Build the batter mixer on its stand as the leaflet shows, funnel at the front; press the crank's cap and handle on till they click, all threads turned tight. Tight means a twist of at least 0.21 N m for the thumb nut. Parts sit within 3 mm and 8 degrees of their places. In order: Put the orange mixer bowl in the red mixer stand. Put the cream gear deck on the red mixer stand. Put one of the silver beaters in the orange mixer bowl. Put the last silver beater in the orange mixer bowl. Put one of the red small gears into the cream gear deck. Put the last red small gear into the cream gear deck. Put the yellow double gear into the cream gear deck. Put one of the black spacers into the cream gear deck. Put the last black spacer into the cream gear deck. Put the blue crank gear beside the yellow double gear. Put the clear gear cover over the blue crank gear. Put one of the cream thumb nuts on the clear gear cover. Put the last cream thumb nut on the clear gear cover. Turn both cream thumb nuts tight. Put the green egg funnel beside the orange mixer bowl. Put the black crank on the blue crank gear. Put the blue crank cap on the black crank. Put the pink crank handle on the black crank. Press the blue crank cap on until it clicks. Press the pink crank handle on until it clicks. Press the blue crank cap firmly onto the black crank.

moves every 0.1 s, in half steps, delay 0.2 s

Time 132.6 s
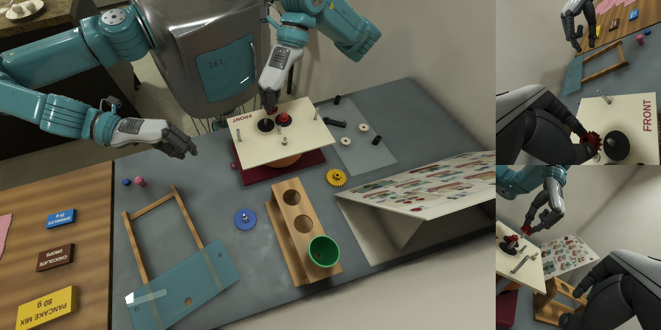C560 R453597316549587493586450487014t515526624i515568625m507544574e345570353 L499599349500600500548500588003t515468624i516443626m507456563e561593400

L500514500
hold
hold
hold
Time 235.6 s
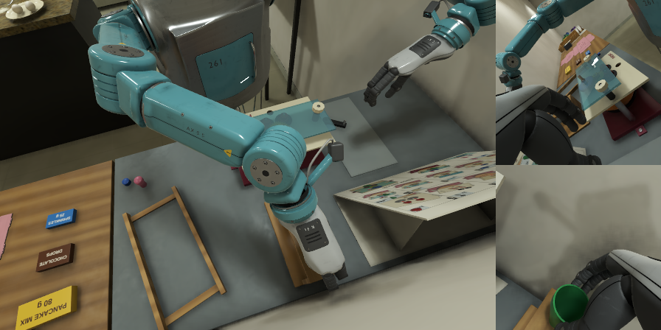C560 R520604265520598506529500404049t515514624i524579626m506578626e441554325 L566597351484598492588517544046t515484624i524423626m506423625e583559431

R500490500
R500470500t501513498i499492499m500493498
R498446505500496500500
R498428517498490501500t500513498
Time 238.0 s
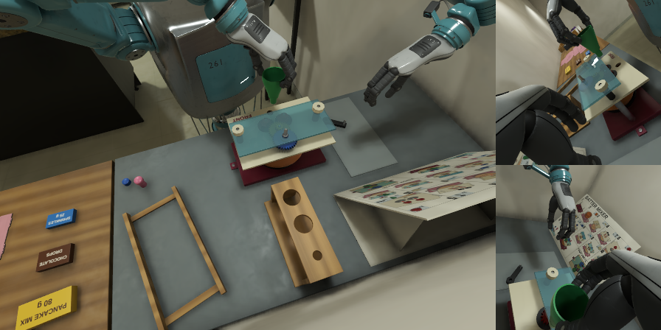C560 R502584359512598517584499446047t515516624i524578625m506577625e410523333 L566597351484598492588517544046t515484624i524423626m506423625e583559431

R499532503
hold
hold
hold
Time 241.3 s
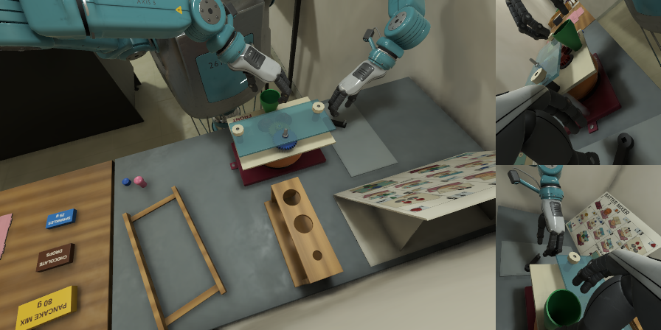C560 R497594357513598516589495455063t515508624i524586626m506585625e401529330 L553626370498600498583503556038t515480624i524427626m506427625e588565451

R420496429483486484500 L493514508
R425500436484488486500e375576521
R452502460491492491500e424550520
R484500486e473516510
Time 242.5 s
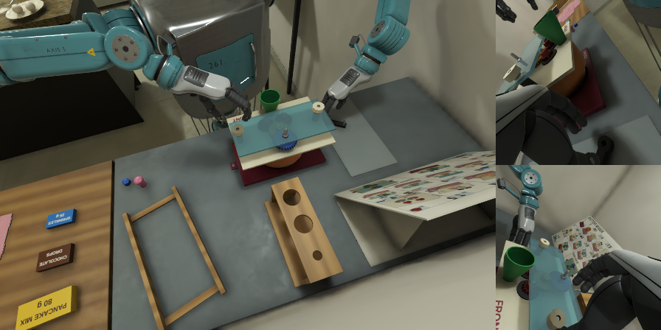C560 R477592338528596503592474470063t515507624i524586626m506586625e366549334 L550631373500600500581500558038t515480624i524427626m506427625e588567452

R420508429485488481500 L493542504e500508491
R430514435485490481500 L498538501
R436518443486490482500 L500528500500498500500
R454522461489492488500 L500516500
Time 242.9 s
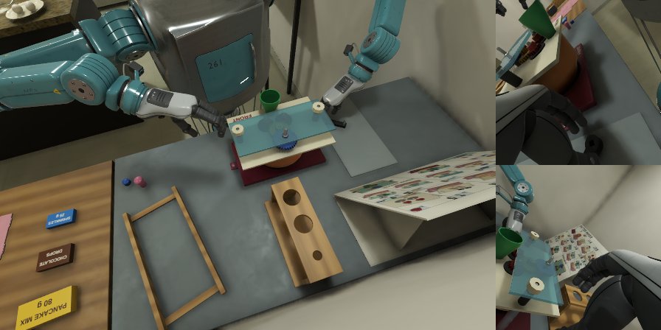C560 R461593323541591496589459480063t515507624i524586626m506586625e349572346 L549640374500600500582500558038t515480624i524427626m506427625e588569451

R474522477494496492500 L502506499
R491514491495498496500
R498506496
hold
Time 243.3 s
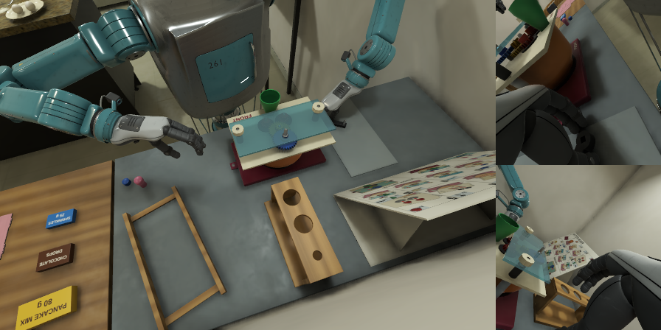C560 R453597316549587493586450486063t515507624i524586626m506586625e345579353 L549643374500600500581500559038t515480624i524427626m506427625e588570450

hold
Lt500497500i500503500m500503500
Lt500495500i500505500m500505500
Li500506500
Lt500495500i500506500m500505500
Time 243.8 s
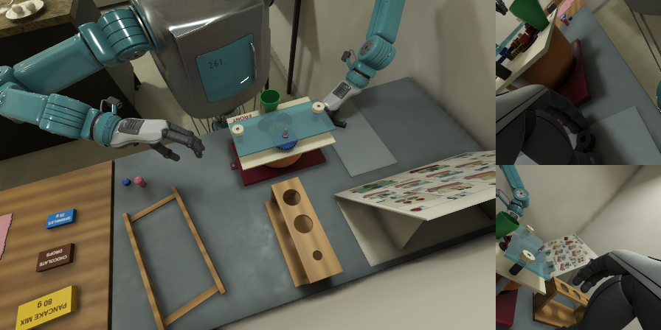C560 R453597316550586492586450487063t515507624i524586626m506586625e345579352 L549643374500600500581500559036t515479624i524429626m506428625e588570450

L499502498i500501500m500505500
Lt500496500m500505500
Lt500496500m500505500
Lt500495500m500505500
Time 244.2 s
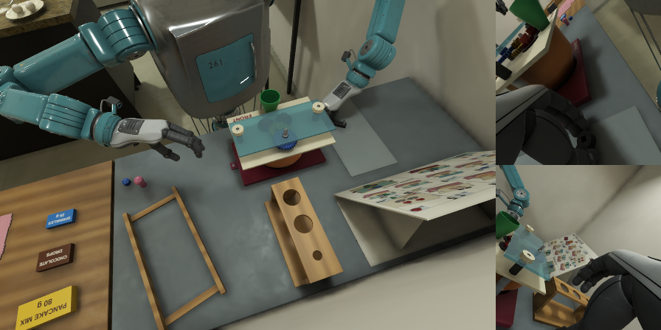C560 R453597316550586492586450487063t515507624i524586626m506586625e345579352 L549643374500600500581500559026t515474624i524432626m506434625e588570450

Lt500495500m500505500
Lt500494500m500505500
Lt500493500m500505500
Lt500498499m500506500
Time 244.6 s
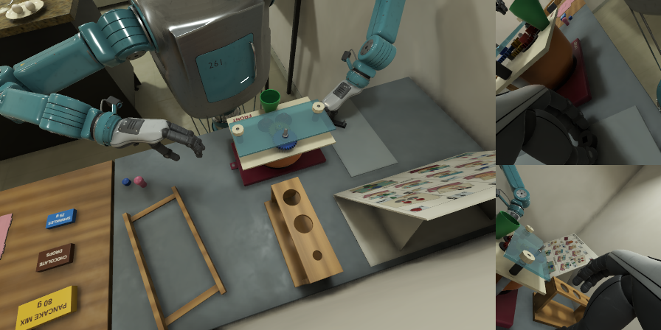C560 R453597316550586492586450487063t515507624i524586626m506586625e345579352 L549642374500600500581500559022t515473625i524432626m506440626e588570450

Lm500506500
Lt500494498i500502499m500501499
Lt500487497i500504499m500502498
Lt501482495i499507498m499504497
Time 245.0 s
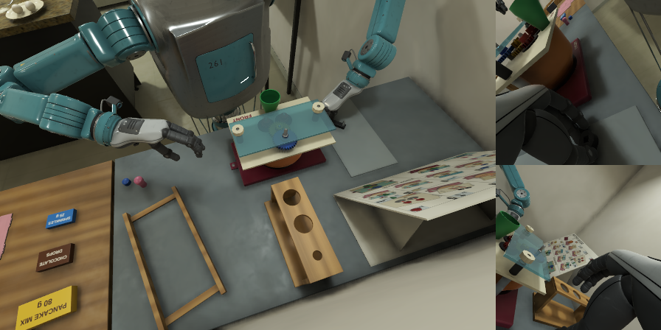C560 R453597316550586492586450487063t515507624i524586626m506586625e345579352 L549642374500600500581500559019t515473625i524432626m507446626e588570450

L500498500t501480494i499507498m499508496
L500482500t501484496m499509496
L500462500t500488497i500503500
L497434499500494500500t499491498i500501500m500509496
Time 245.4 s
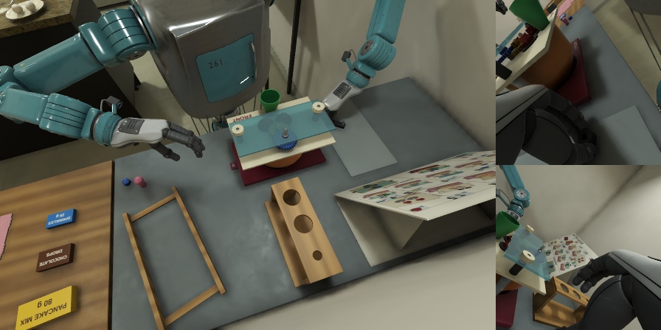C560 R453597316550587492586450487063t515507624i524586626m506586625e345579352 L549641374500600500581500559011t516466624i523437624m506443626e588570450

L496414497500486500500
L494400492500480500500t499490497e497460520
L489396488501478502500e496456509
L481396481501476502500e492454498
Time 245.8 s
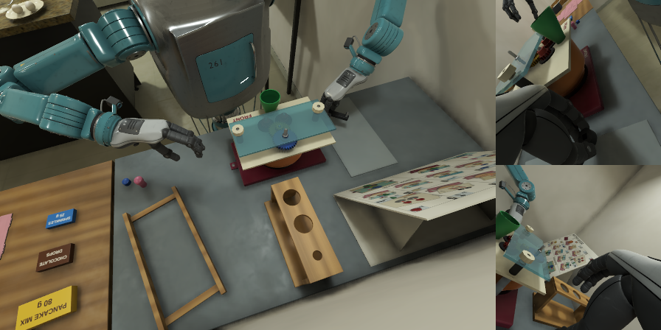C560 R453597316550586492586450487063t515507624i524586626m506586625e345579352 L548627374500600500577500564012t516467625i523437624m507443626e588564454

L472402472500476500500e491450487
L463410461500474500500e487444471
L454420452500474500500e481438456
L442438442500474500500
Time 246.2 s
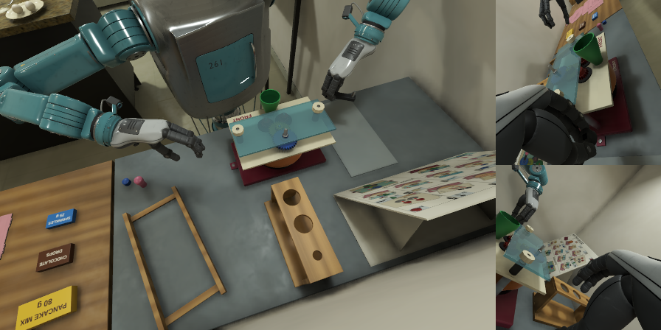C560 R453597316550587492586450487063t515507624i524586626m506586625e345579352 L544606369500600500565500576012t516467625i523437624m507443626e585553451

L435454433498474501500
L429470427498476501500
L426482424498478501500t498489497i500502500e451448415
L426490424498480501500t499488496i500503499m499510495e441450414
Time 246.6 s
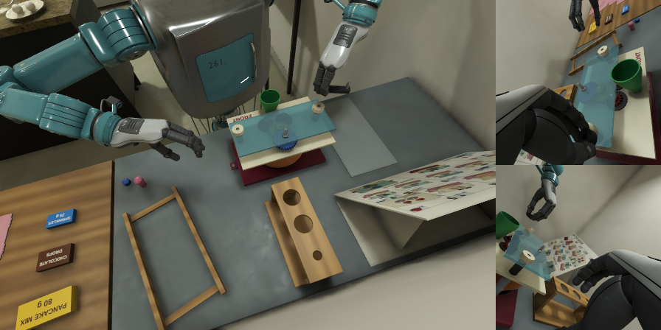C560 R453597316550587492586450487063t515507624i524586626m506586625e345579352 L531594356500600500549500587012t516467625i523437624m507443626e579541436

L427494426498480501500t499486496m498511495e434456417
L432504432498478501500t499485495i499503499m498511494e433466425
L443514440498480501500e439478435
L464522462498486501500
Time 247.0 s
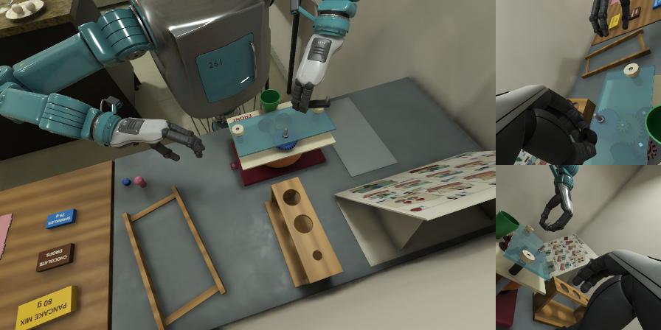C560 R453597316549587492586450487063t515507624i524586626m506586625e345579352 L516592340500600500535500594011t516467625i524438624m506443626e565531419

L487526484500492500500
L499518498t498488496m500510495
Lt498491497i500501499m500509496
L501502502498500501500
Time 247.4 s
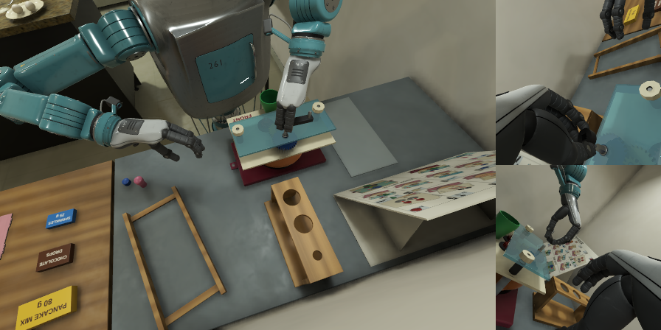C560 R453597316550587492586450487063t515507624i524586626m506586625e345579352 L509596333500600500527500596011t516467624i523438624m506444625e560530413

Li500501500m500508496
L500500500
hold
hold
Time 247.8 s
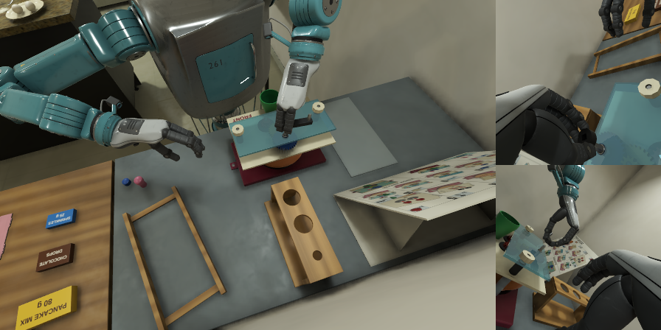C560 R453597316550586492586450487063t515507624i524586626m506586625e345579352 L509597334499600499526501596012t516468624i523438624m506444625e560530413

L503504501501494497500
L504508503500490496500
L502508504497488495500
L502506504497490495500
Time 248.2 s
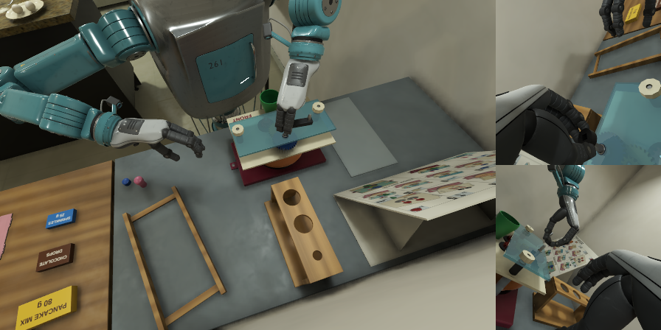C560 R453597316550587492586450487063t515507624i524586626m506586625e345579352 L510597334501600499524500597012t516468624i523438624m507443625e559529413

L501510502501494497500
L500514500
L500520500
L500522500
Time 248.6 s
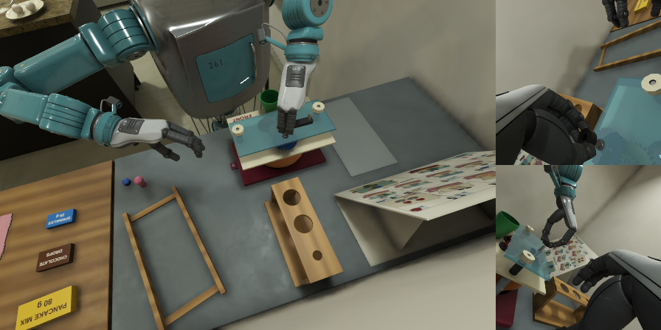C560 R453597316550586492586450487063t515507624i524586626m506586625e345579352 L510599334503600499518501598012t516468624i523438624m507443625e557528412

L500520500
L500516500e495498496
L500510500e495496498
Le497498499
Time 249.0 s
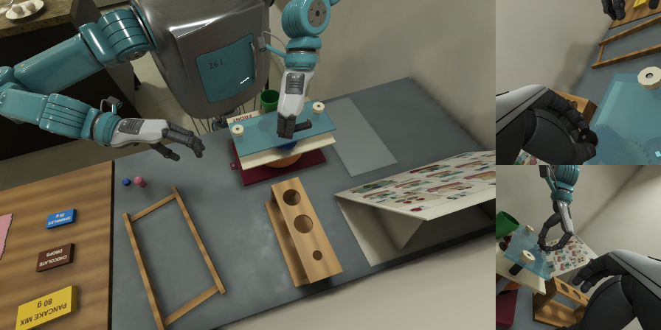C560 R453597316550587492586450487063t515507624i524586626m506586625e345579352 L510603334503600499518500598012t516468624i523438624m507443625e557529411

hold
hold
R483510502500494504500t500503500i500498500m500497500 Lt498493498m499507497
R465520503502488508500t500509500i500492500m500492500 L500502500t499497499i500501500m500502499
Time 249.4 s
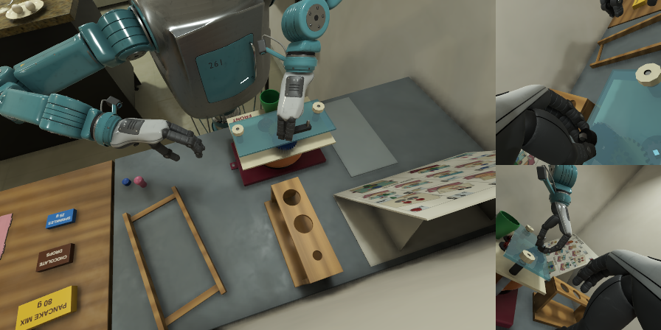C560 R453597316550587492586450487063t515507624i524586626m506586625e345579352 L510604334503600499518500598012t516468624i523438624m507443625e556529411

R441532504503482514500t500512500i500488500m500488500 Lt500501500i500499500m500499500
R423542504501476520500t500506500i500493500m500493500 L500498500t500501500i500498500m500499500
R413548507501472522500t500504500i500499500m500498500 Lt500502500i500497500m500498500
R411550507499470523500t500499500i500497500m500498500 L500494500t500502500i500497500m500498500
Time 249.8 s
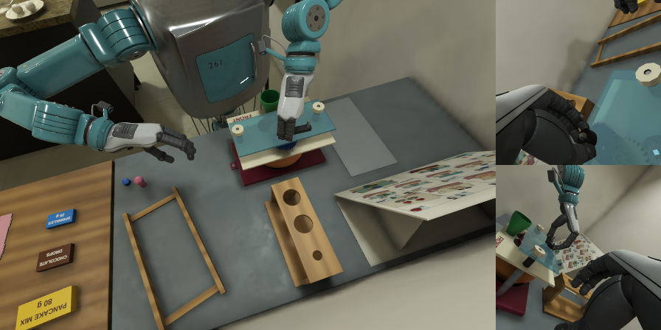C560 R443602317543590498590457495045t515517624i524577626m506576625e343583357 L510604334503600499518500598014t516469625i523437624m507442626e557529411

R409552508499470523500t500503500i500496500m500497500 L498480501t500505500i500494501m500493500
R409552508499470523500t500502500i500498500m500499500 L501462502498500501500t500508500i500490501m500486500
R409552508496470522500t500509499i499496499m500496499e498512513 L515452510494504501500m500488500
R409552508494470523500t500501500i500499500m501500500e497516515 L534450521488510502500i500497500
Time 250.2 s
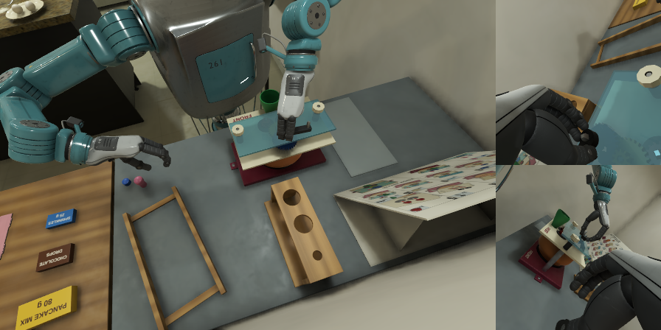C560 R424613319529596505594471516040t515518624i524573626m506573625e341586362 L510601334503600499518501598024t516473625i523432625m507437626e557528412

R410552509493470524500t500505499i500497499m500497499 L561464533480516506500i500501500
R411552511492470523500t500498500i500501500m500501500 L581486546477520508500
R417548510492472523500 L592502553478520509500m500501499e587558608
R425542508492476520500m500501501 L594508554478520509500e575570612
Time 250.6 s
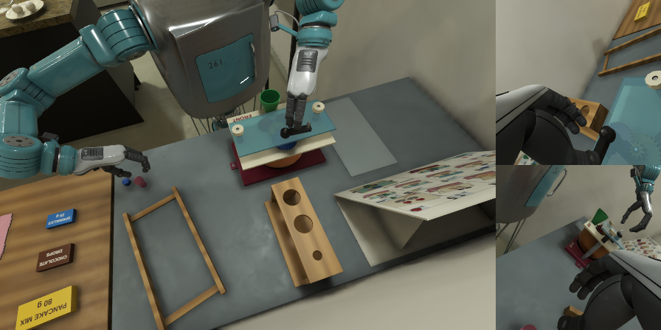C560 R404624320513599505592486537032t515523624i524571625m506571625e340589366 L519592339500599487526512596036t516478625i523427625m507427626e570531428

R444532505494482514500 L593510552479520511500e563582609
R465520503496488509500 L593514552481520510500
R482510500 L593514552481520510500
R493504499499498503500 L594514550481518510500
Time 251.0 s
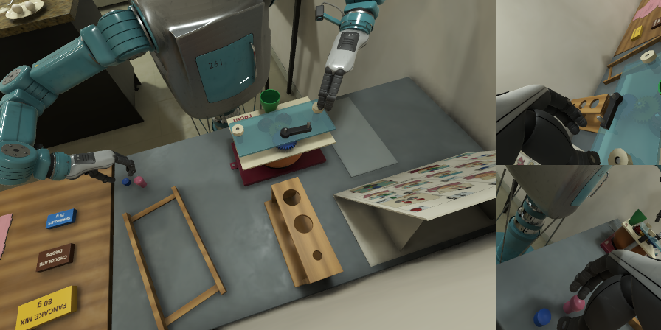C560 R390632322502600501586498551036t515521624i523572625m506572625e340589368 L538594350489595472538530588036t516479625i523428625m507428625e584548451

L585512545482518509500
L573510540484516508500
L554506530488512507500
L534504518491508505500
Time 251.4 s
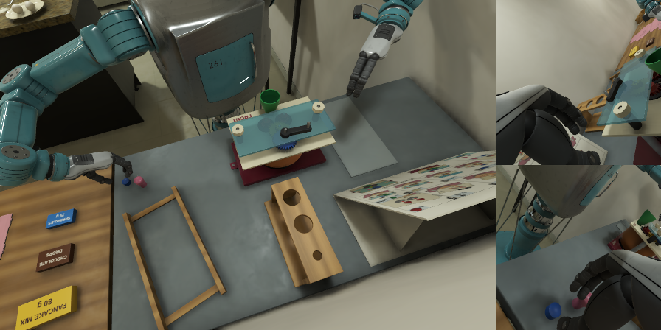C560 R388633322500600500585500553036t515521624i523572625m506572625e340589368 L556596360477590462546545577036t516479625i523428625m507428625e587566467

L515502508
L505502502
hold
hold
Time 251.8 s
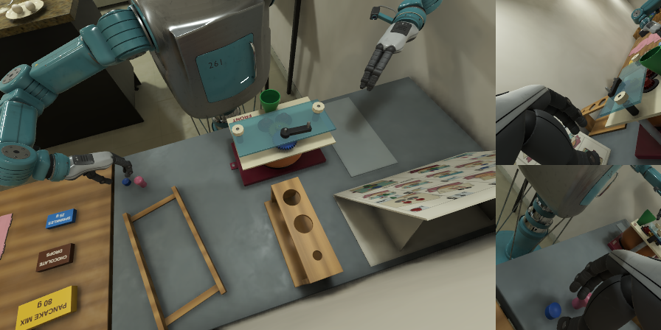C560 R388633322500600500585500553036t515521624i523572625m506572625e340589368 L563597363473587458548550572036t516479625i523428625m507428625e586569470

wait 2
R501506502500496500500
R499512503500490500500
R499520503500482500500e499480489
R500526504500478500500
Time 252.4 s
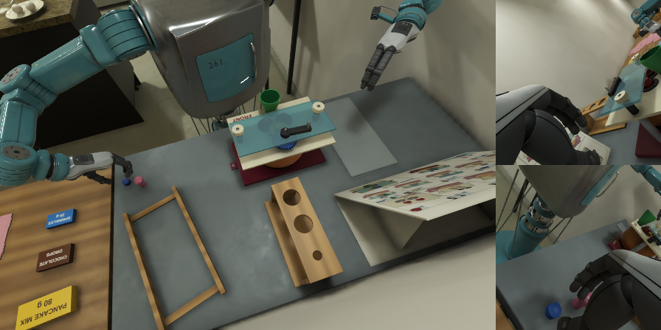C560 R389634322500600500583500556036t515521624i523572625m506572625e340589368 L563597363473587458548550572036t516479625i523428625m507428625e586569470

R500530504500478500500
R500532504500480500500
R499528503e501480488
R500524500500496500500
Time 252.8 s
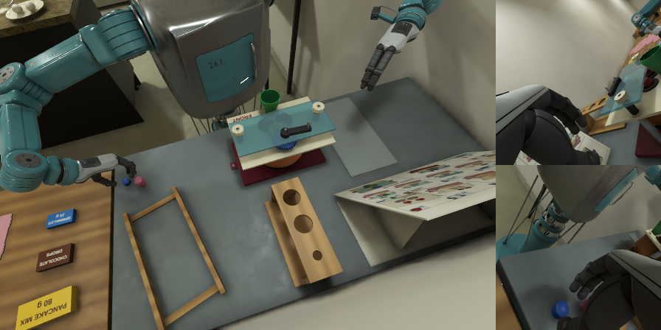C560 R389640323500600500573500568036t515521624i523572625m506572625e340585364 L563597363473587458548550572036t516479625i523428625m507428625e586569470

R500514500
hold
R500500500
hold
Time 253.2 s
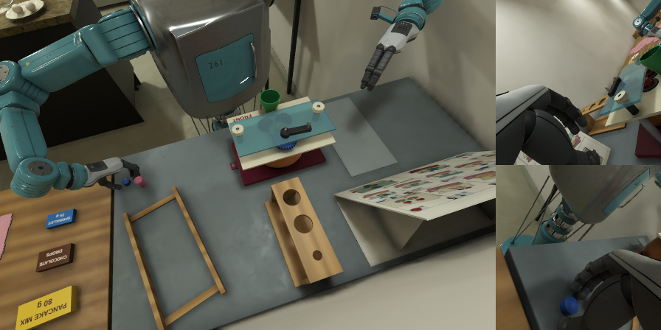C560 R389643323500600500572500569036t515521624i523572625m506572625e340583363 L563597363473587458548550572036t516479625i523428625m507428625e586569470

hold
Rt500504500i500496500m500495499
Rm500495499
R499500498t500504500i500496500m500495500
Rt500503500i500496500m500496500
Rt500503500i500496500m500496500
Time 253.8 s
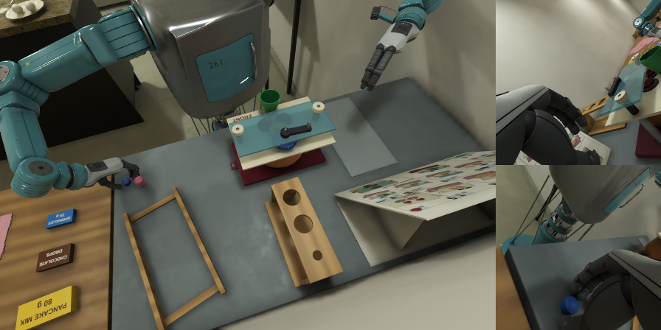C560 R389643323500600500572500569029t515524624i523569625m506568625e340583363 L563597363473587458548550572036t516479625i523428625m507428625e586569470

Rt500503500i500496500m500496500
Rt500503500i500496500m500496500
Rt500503500i500496500m500496500
Rt500504500i500496500m500496500
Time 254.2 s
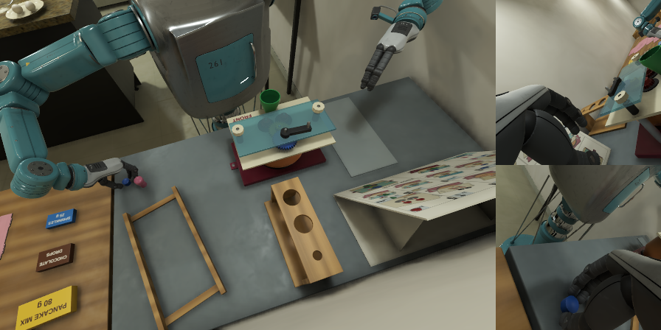C560 R388643323500600500572500569021t515528624i523564625m506563625e340583363 L563597363473587458548550572036t516479625i523428625m507428625e586569470

Rt500499500i500501500m500496500
Ri500501500m500498500
Rt500505499i500497499m500499499
Rt501511498i499494499m500498499
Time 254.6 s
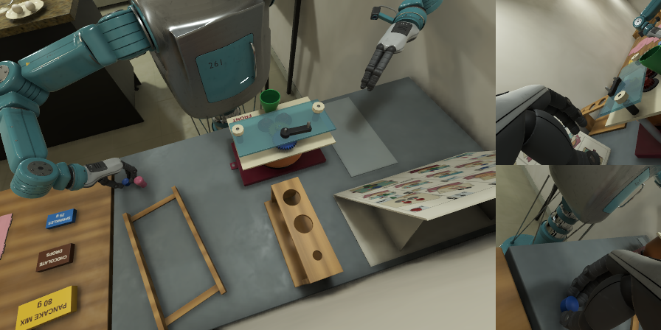C560 R388643323500600500572500569018t515528624i524562625m506559625e340583363 L563597363473587458548550572036t516479625i523428625m507428625e586569470

Rt500507498i500496499m500499499
R500490500t500507498m500498499
R500470500t500508498i499496498m500497498
R505444502500508500500t501508498m500496498
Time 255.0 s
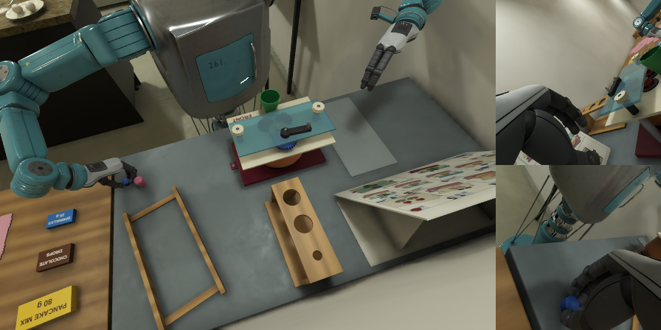C560 R388643323500600500572500569015t515530624i524561625m506560625e340583363 L563597363473587458548550572036t516479625i523428625m507428625e586569470

R514420501500520500500t501509498i499495499
R531412504500530500500
R552416504500536500500t501510498i499494499m500496499e501508502
R572428507500538500500t502511497i499494498m500495498 L500500500
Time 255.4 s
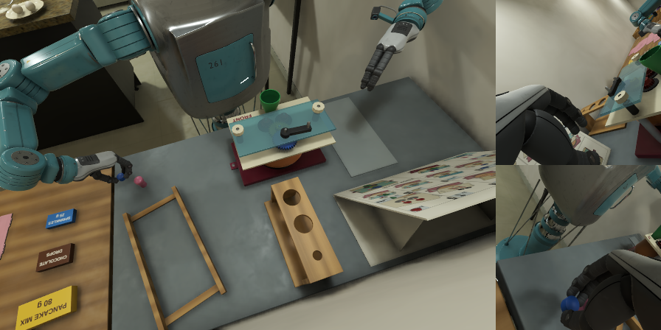C560 R391630323500600500578500562015t515530624i524561625m506559624e339583366 L563597363473587458548550572036t516479625i523428625m507428625e586569470

R588440508502538499500t502512497
R598454509502536499500
R605464510502536499500i499494498
R607470509499534498500
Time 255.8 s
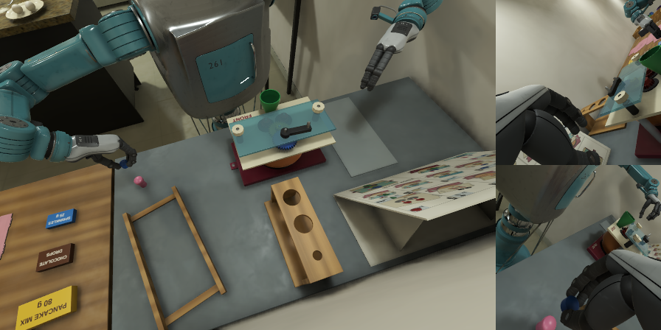C560 R409614325499600500593501536014t516531624i524561625m507559625e340582362 L563597363473587458548550572036t516479625i523428625m507428625e586569470

R609472510499532498500
R609474510501532497500
R609474510501534497500
R609474510499534498500
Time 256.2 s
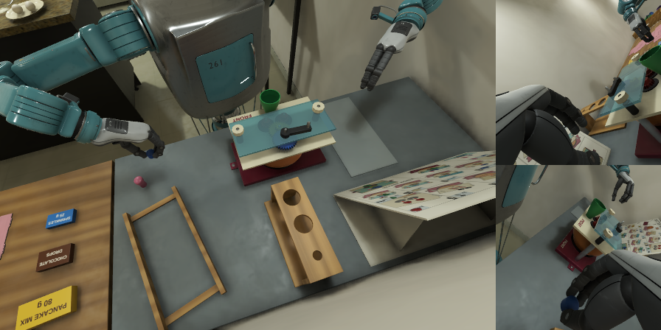C560 R429609327499600500599501515014t516531624i524561625m507559625e346574351 L563597363473587458548550572036t516479625i523428625m507428625e586569470

R609474510499534498500e565440430
R609476510499534498500e576434430
R609474510499532498500e590428434
R610476507499532498500e605426442
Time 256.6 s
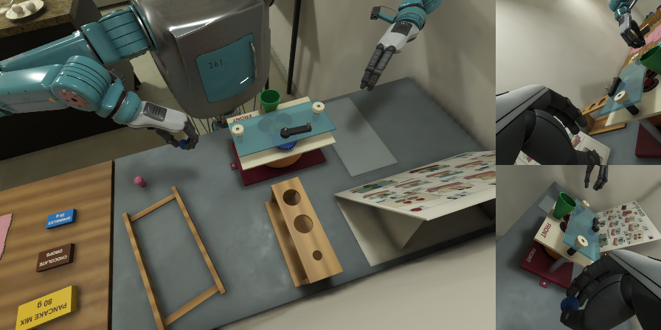C560 R452603329499600500600501490014t516531624i524561625m507559625e360562336 L563597363473587458548550572036t516479625i523428625m507428625e586568470

R610472507501534497500
R609474510501534497500
R609474510499534498500
R611476509500534500500e630440490
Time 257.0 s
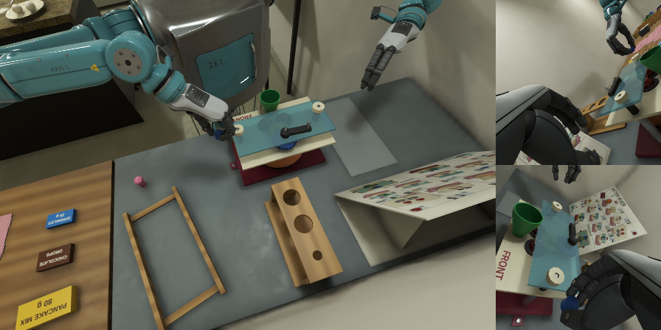C560 R475597331500600500594500467014t516531624i524561625m507559625e383547325 L563597363473587458548550572036t516479625i523428625m507428625e586568470

R609478510500534500500e633446504
R602486509499534498500e625458513
R591496509499534498500
R566510506499528498500
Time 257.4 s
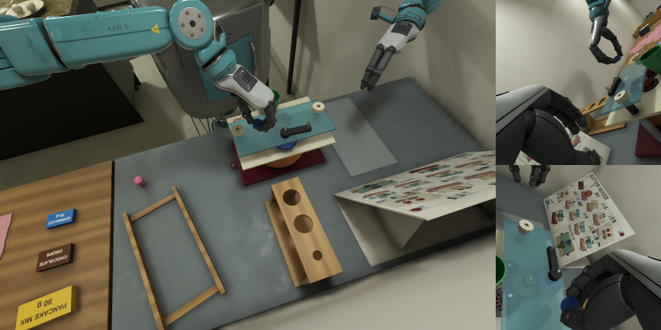C560 R501592333499600500582501443014t516531624i524561625m507559625e411536325 L563597363473587458548550572036t516479625i523428625m507428625e586568470

R535522502499516498500
R511522499
R500512500500502500500
hold
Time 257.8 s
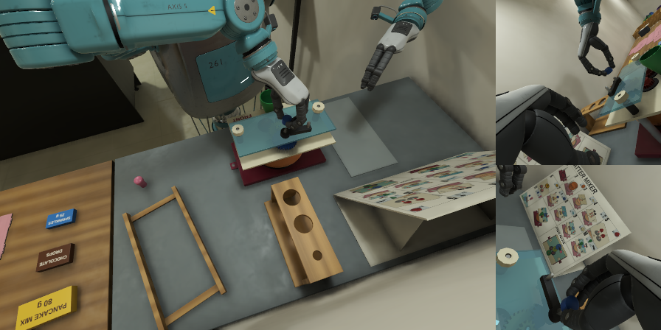C560 R510595334500600500573500432014t516531624i524561625m507559625e423535327 L563597363473587458548550572036t516479625i523428625m507428625e586568470

R500500500
R499500498499500498500
hold
hold
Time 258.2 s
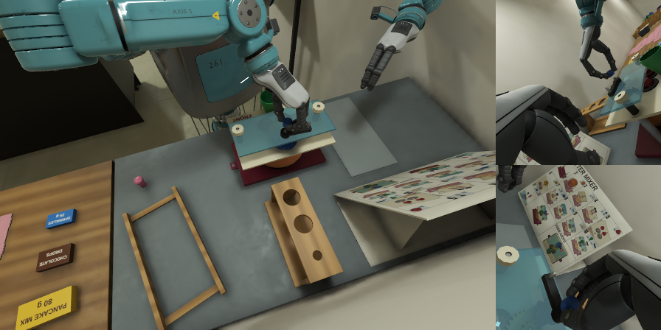C560 R510596334500600500573500432014t516531624i524561625m507559625e423535327 L563597363473587458548550572036t516479625i523428625m507428625e586568470

R496508497
R493516495502500499500
R495518496
R499516498
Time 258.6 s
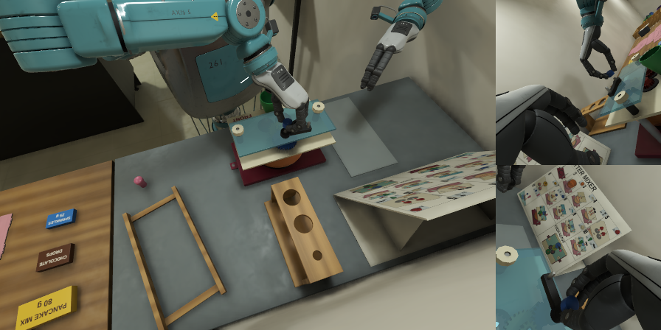C560 R509597334501600500573499432014t516531624i524561625m507559625e422536326 L563597363473587458548550572036t516479625i523428625m507428625e586568470

R500512500
R500510500
R500506500
hold
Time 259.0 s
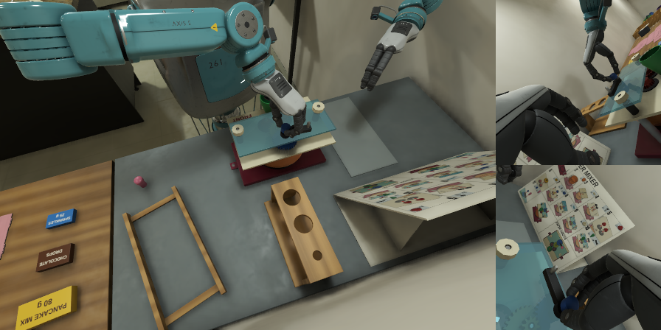C560 R509600333501600500573500432014t516531624i524561625m507559625e422537325 L563597363473587458548550572036t516479625i523428625m507428625e586568470

hold
R500502500t501509498i499495499m500497499
Rt500503500i500498500m500499500
Rt500499500i500501500m500501500
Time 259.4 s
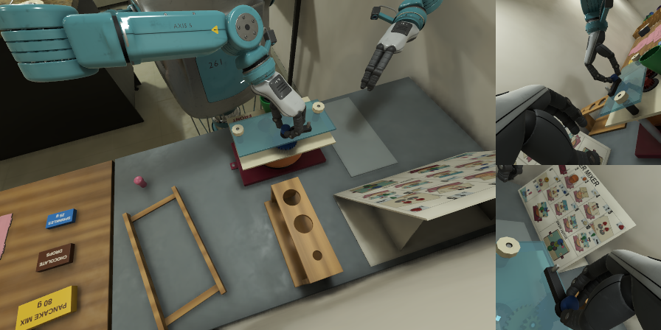C560 R509601333501600500573500432014t516531624i524561625m507559625e422538325 L563597363473587458548550572036t516479625i523428625m507428625e586568470

R500500500t500499500m500501500
R500498500t500498500i500502500m500502500
R500494500t500498500i500502500m500502500
R500478500t500495500i500507500m500508500
